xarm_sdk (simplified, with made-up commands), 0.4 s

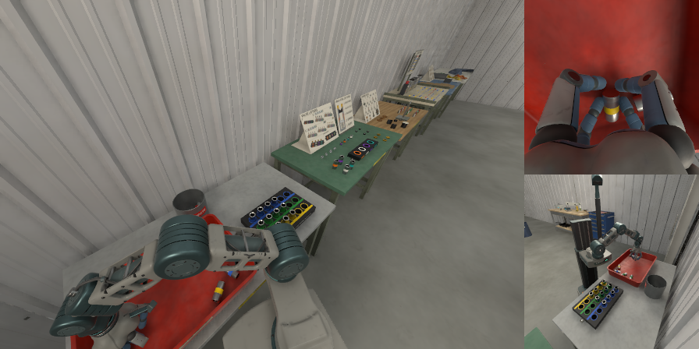R 278 453 827, 0 0 -100, -73 68 0, 37, tips 0 -26 155, 21 0 154, 0 30 157, -31 0 157. Base. Camera 19 130 1561, 72 -31 -63, -39 -92 0
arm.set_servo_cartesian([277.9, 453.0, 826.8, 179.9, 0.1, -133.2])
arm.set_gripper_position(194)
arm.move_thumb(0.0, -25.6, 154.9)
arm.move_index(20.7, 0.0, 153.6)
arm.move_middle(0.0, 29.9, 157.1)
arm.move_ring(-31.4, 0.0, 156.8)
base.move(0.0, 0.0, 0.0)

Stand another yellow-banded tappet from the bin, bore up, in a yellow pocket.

arm.set_servo_cartesian([298.1, 420.9, 828.0, 179.9, 0.0, -133.3])
arm.set_gripper_position(115)
arm.move_thumb(0.0, -25.4, 155.1)
arm.move_index(20.3, 0.0, 153.4)
arm.move_middle(0.0, 19.3, 152.9)
arm.move_ring(-20.7, 0.0, 153.5)
base.move(0.2, 0.0, 0.0)
